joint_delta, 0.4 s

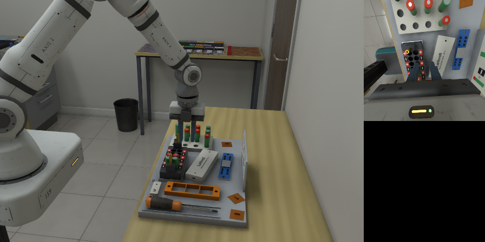R joints -35 36 106 0 38 125, 487 297 926, 0 -1 -100, 100 0 0, 28. Torso joints 548. Base. Camera 612 -664 1440, -13 90 -42, 99 15 0

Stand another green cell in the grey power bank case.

R451600310502589547500
